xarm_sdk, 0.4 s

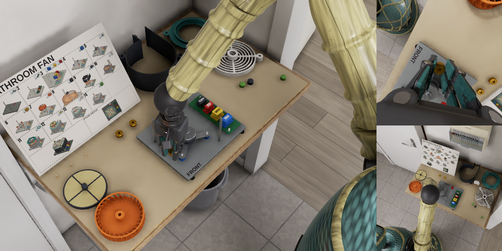R 623 -162 956, 1 0 -100, 100 6 1, 21. Base. Camera 242 423 2008, 29 -52 -80, -87 -49 0
arm.set_servo_cartesian([623.5, -162.1, 955.7, 179.5, -0.1, 93.6])
arm.set_gripper_position(163)
base.move(0.0, 0.0, 0.0)

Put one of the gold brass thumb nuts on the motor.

arm.set_servo_cartesian([610.1, -187.2, 959.2, 179.7, 0.1, 120.9])
arm.set_gripper_position(0)
